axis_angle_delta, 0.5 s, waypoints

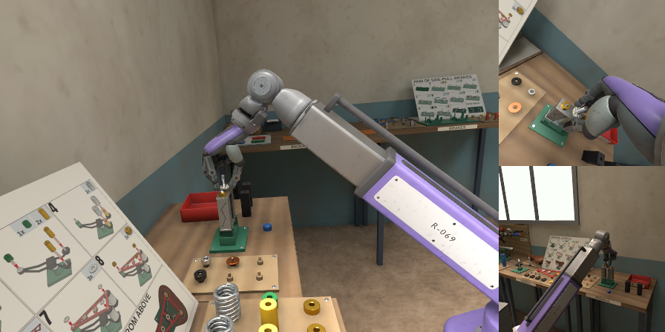R 552 -312 963, 0 0 -100, 96 -29 0, 17, tips 15 29 121, 24 62 123, 6 61 123, -8 28 67, -17 31 59. Base. Camera 632 365 1181, -20 -94 -26, -97 23 -9

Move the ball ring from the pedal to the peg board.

position: 0.0 0.0 3.8; gripper: 0.2; thumb: 0.1 0.7 -0.2; index: -0.1 -0.4 -0.1; middle: 0.0 -0.3 -0.1; ring: 0.0 0.0 -0.4; little: 0.0 0.0 0.0
base: 0.0 0.0 0.0
